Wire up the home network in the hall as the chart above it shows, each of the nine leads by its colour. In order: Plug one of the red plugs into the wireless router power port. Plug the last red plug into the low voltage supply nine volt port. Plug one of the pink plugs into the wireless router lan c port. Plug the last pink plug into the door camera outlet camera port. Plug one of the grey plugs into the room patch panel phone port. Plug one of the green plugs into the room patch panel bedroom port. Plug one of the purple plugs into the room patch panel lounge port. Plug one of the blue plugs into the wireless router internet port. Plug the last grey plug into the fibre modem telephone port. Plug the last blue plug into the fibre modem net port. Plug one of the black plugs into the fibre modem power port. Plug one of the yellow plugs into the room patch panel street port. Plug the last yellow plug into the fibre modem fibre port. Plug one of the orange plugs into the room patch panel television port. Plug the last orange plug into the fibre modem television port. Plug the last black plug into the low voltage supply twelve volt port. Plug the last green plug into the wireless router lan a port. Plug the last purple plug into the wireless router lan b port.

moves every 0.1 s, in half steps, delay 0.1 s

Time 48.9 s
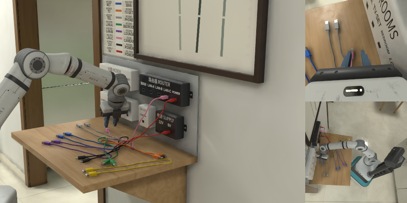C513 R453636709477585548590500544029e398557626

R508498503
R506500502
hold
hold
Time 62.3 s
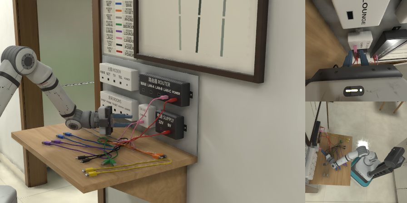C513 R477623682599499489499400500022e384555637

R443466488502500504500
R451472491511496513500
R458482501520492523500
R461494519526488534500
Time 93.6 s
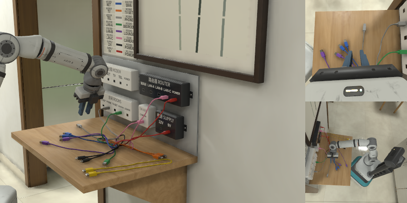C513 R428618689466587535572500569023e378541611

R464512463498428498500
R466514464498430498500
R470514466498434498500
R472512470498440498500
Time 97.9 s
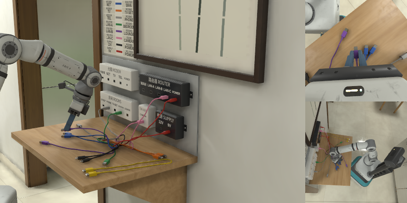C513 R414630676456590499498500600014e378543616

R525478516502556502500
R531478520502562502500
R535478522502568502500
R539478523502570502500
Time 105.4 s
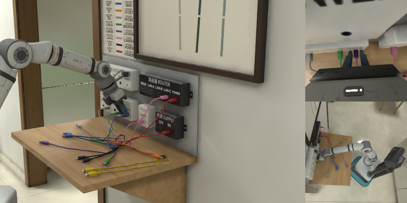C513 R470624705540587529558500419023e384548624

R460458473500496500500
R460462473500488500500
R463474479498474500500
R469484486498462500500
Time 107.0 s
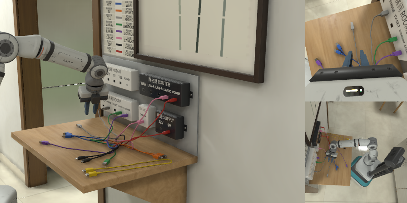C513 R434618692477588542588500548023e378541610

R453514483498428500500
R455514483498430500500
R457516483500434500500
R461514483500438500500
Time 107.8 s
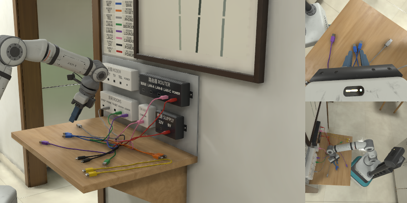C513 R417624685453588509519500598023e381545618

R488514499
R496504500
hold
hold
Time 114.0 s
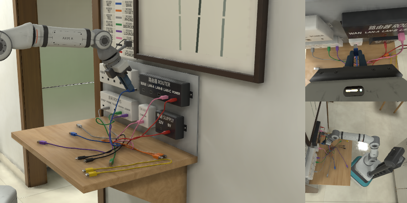C513 R479589674543584532559500419014e375538604

R513506511
R502500502
hold
hold
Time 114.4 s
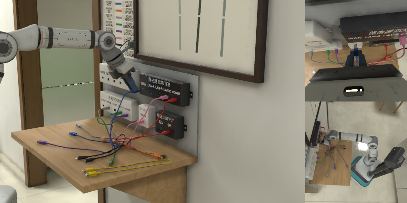C513 R482590676544584531558500419014e379540606

R502500500
R506498502500502502500
R508498505500504504500
R510500507
R510500507
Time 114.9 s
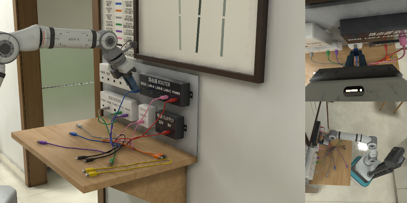C513 R483590677543585530557501418014e380541607

R510498507
R508498507
R508500507
R510500505
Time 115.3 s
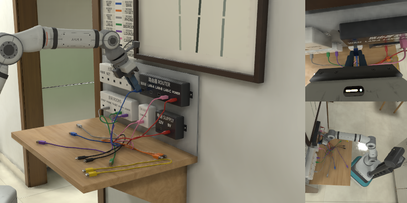C513 R484590678543585530557501418014e382542609

R510500507
R512500507
R513500509
R515500511
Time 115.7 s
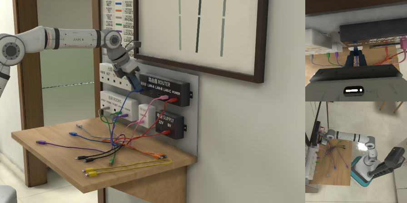C513 R485590679542586530557501418014e384543610

R515500511
R519500513
R521500513
R525502516504500494500
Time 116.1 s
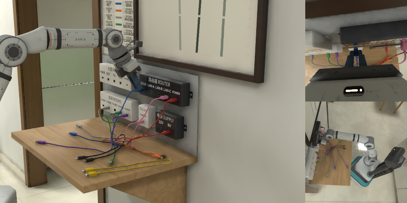C513 R486590679541587529557501418014e386544611

R504504502500500500500
hold
hold
hold
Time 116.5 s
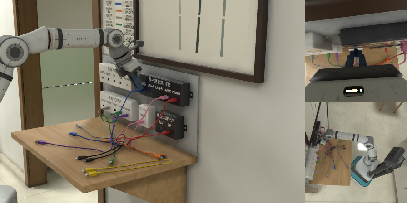C513 R487590680541587529557501418014e386544611

hold
hold
R498502498
R494502496
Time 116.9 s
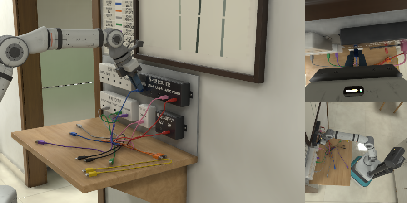C513 R487590680541587529557501418014e386544611

hold
hold
hold
hold
R498502498
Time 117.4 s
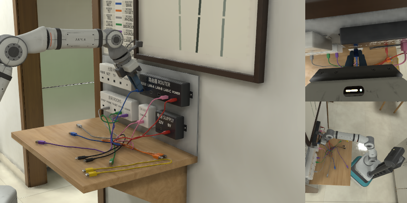C513 R486590680541586529557501418014e385543610

R500502500
R504502502
R506502504
R510502507
R511502509
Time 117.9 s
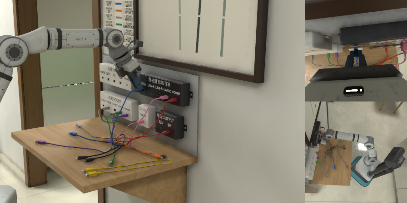C513 R486590680540587528557501418014e386544611

R515502509
R517502511
R519502513
R521504515
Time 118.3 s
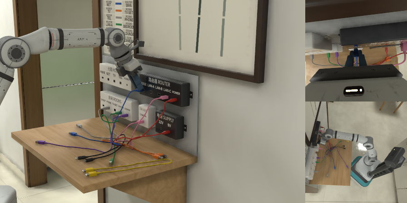C513 R487590680539588528557501418014e387545612

R523504516
R525504518
R525504518
R525504518
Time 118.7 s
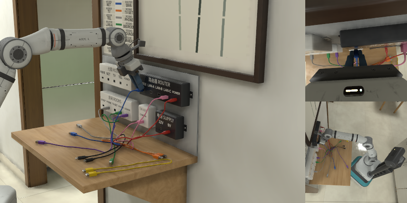C513 R487590680538588527557501418014e389546613

R525504518
R525504518
R527504518
R529504520
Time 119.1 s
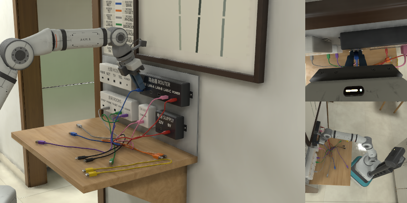C513 R488590681538588527557501418014e390547614

R506506504500500500500
hold
hold
hold
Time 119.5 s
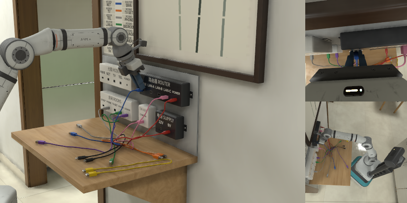C513 R488590681538589527557501418014e389546613

hold
hold
R494506496
R483506487
R469504480
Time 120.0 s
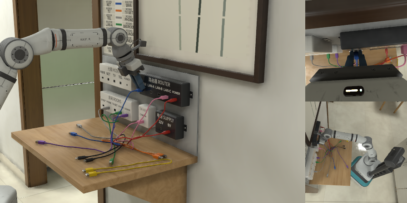C513 R488590681539588528557501418014e389546613

R466500476
R479498485
hold
R500500500
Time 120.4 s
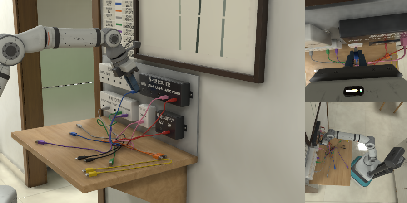C513 R483591677538589527557501418014e383543609

hold
hold
hold
R502500502498500502500
R504498502496500506500
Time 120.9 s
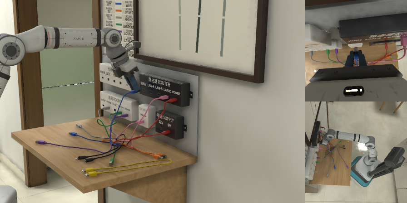C513 R483591677538589527557501418014e383543609

R508500505493500508500
R508498505493498508500
R508498507493498508500
R508498507496500506500
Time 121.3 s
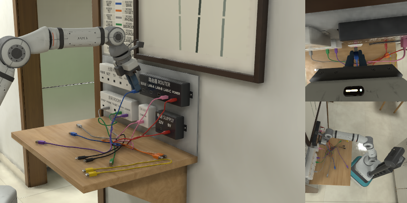C513 R484590678534591524558500418014e387545612

R510500507498500504500
R508498507
R510500505
R508500505
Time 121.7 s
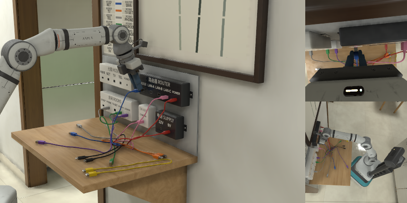C513 R486590679531593522558500418014e391548615

R508498505
R506500506
R508500507
R510500507
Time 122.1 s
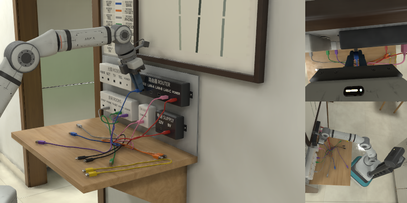C513 R487590680530593521558500418014e393549616

R511500509
R513500509
R500500500500500500500
R500500500500500498500
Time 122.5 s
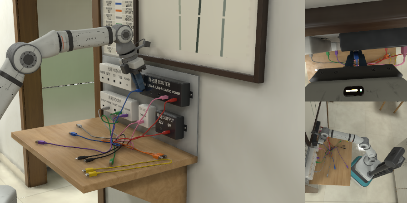C513 R488590681529593521558500418014e395551617

hold
hold
hold
hold
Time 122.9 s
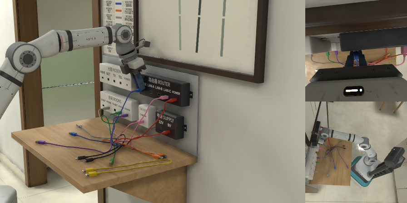C513 R488590681530593521558500418014e394550617

R500500500502500498500
hold
hold
hold
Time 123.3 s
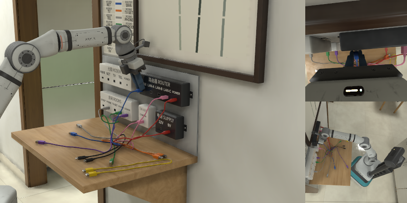C513 R488590681531592522558500418014e393550616

R500500500500500500510
R500500500500500500506
hold
hold
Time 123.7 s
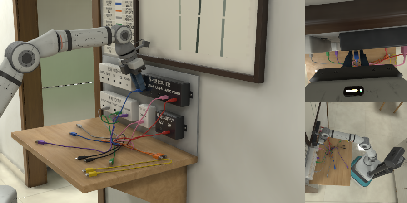C513 R488590681531592522558500418021e393549616

hold
R496498498
R494498496
R492498493
R492502493
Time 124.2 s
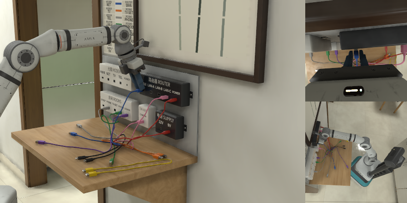C513 R487590680531592522558500418020e393549616

R494500496
R496498498
hold
hold
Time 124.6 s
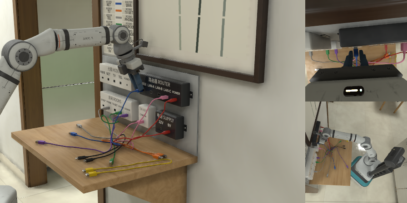C513 R486590679531592522558500418020e391548615

hold
R500500500500500500480
hold
hold
hold
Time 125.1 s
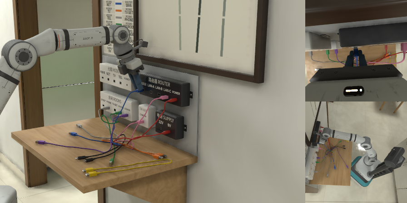C513 R486590679531592522558500418014e391548615

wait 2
R500500502
R504500502
R506500504
R510500507
R511500509
R515500511
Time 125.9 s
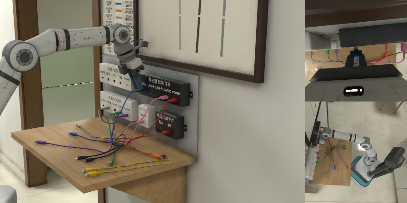C513 R486590679530593521558500418014e392549616

R517500513
R519502513
R521502515
R523504518
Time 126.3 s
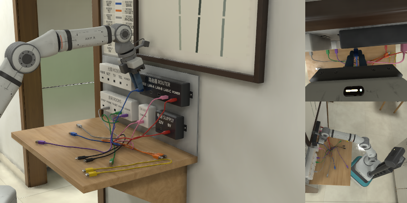C513 R487590680529594520558500418014e394550617

R525504518
R525504518
R527504518
R527504518
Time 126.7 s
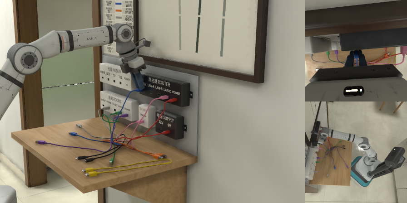C513 R488590681529594520558500418014e396551618

R525504518
R529504520
R506506504500500500500
hold
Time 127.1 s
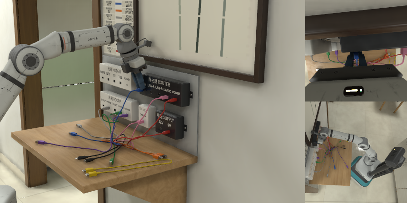C513 R488590681528594520558500419014e397553619

hold
hold
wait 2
R504504502
R502504500
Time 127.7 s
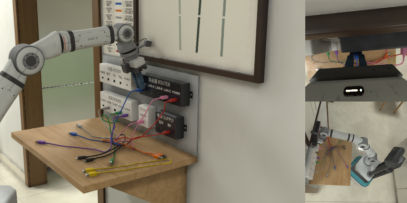C513 R488590681528594520558500419014e396552618

R500504500
hold
hold
R500504500498500502510
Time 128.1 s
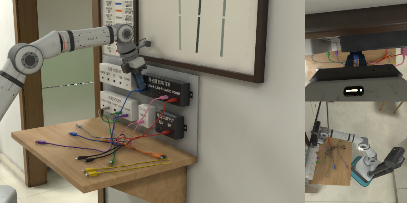C513 R488590681529594520558500419014e395551618

R500504500500500502507
hold
hold
R494502496
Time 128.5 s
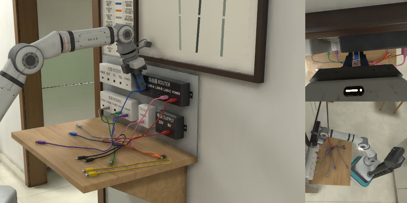C513 R488590681528594521558500419021e396551618

R487504489
R479506485
R475508484
R477508484
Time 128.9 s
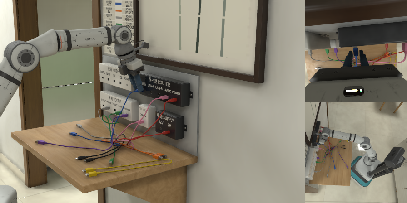C513 R485592679528594520558500419021e393549616

R483504487
R491504491
hold
R498500500
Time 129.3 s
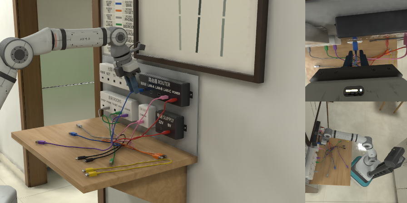C513 R482593676528594520558500419021e389546613

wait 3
R500500500498500500479
hold
R500500500500500500500
hold
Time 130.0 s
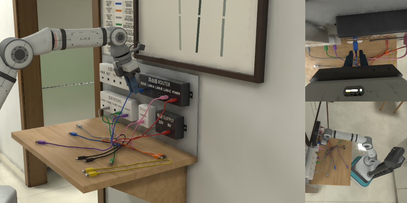C513 R482593677528594520558500419015e389546613

hold
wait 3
R500498502
R504494504500500498500
R506494506
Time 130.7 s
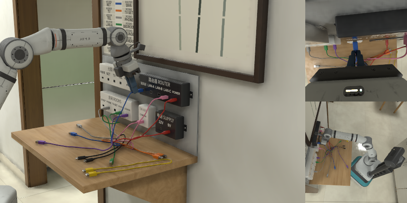C513 R482593676528594520558500418005e389546613

R507494509502498498500
hold
R509498509
R511498511
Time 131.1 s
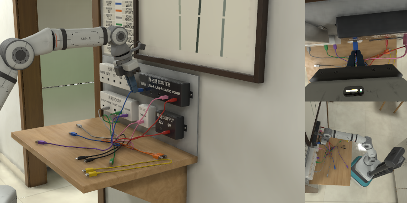C513 R482592676527594519558500419005e390547614

R513498511
R515498513
R517498513
R519498515
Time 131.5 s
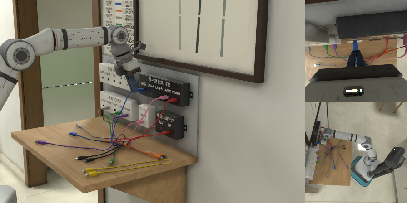C513 R482592676526595519558500419005e390547614

hold
R521500517
R523500520
R525500520
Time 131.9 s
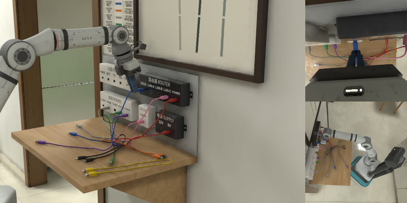C513 R482592676525595518558500419005e391548615

R506506504500500500500
hold
hold
R506500504
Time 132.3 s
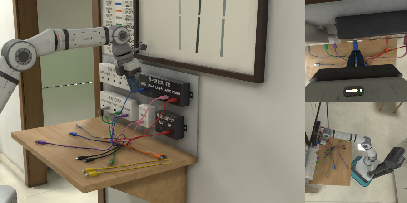C513 R482592676525595517558500419005e391548615

hold
hold
R504500502502500498517
R502500500
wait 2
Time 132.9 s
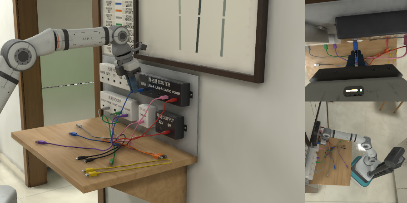C513 R482592676525595518558500419013e391548614

R500500500500500500500
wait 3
R500500500500500500478
hold
hold
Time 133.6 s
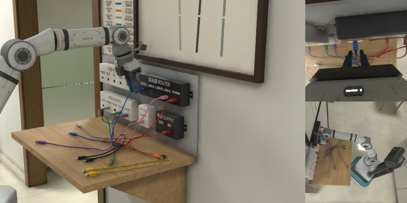C513 R482593677525595518558500419022e391547614

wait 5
R498500500
hold
hold
R502500502
R506500504
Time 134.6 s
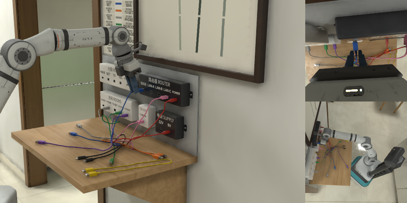C513 R482593677525595518558500419014e391547614

R508502507
R511502509
R513502511
R517502513
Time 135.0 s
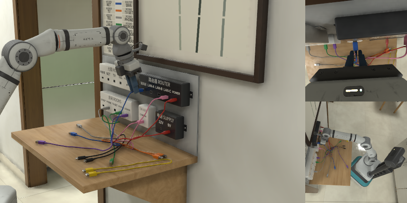C513 R482593677524596517558500419014e392548615

hold
hold
hold
hold
